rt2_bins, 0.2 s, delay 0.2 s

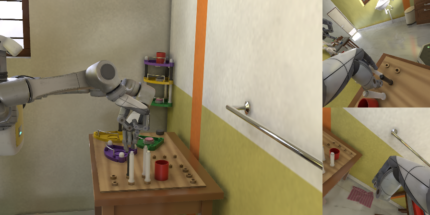R 551 -500 280, 0 1 -100, 100 0 0, 0, tips 22 48 87, 19 51 134, 6 47 80, -11 43 72. L 572 -202 141, -1 -1 -100, 50 87 -1, 21, tips 14 -24 135, 17 -77 135, 7 -47 80, -11 -43 71. Base. Camera 364 -1765 663, 20 95 -22, 98 -20 3

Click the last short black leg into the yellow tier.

0 128 128 128 128 128 128 255 128 128 128 128 128 128 128 128 128 128 128 128 128 128 124 128 128 128 206 128 126 128 128 129 128 128 128 128 128 128 128 128 128 128
